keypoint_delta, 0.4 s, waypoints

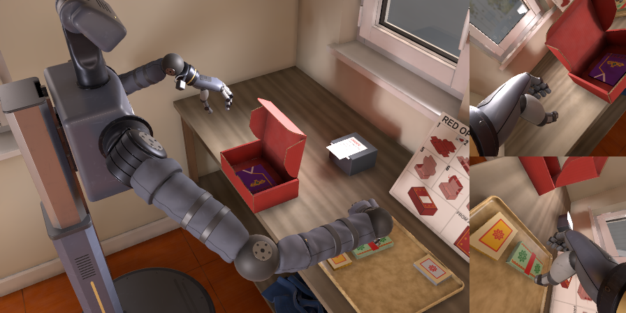R 323 974 863, 42 88 21, -36 -6 93, 76, tips 15 2 125, 21 92 126, 4 92 125, -12 93 121, -27 93 108. L -97 874 1351, 17 98 2, -98 17 -9, 44, tips 15 -17 125, 21 -76 126, 4 -76 125, -12 -77 122, -28 -79 109. Base. Camera 1808, -3 63 78, 100 5 0

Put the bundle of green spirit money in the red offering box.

R512515498501499499501501499t500500500i500500500m500499500r500500500l500502500 L500500500495501500504499501t500500500i500500500m500500500r500500500 B500500500
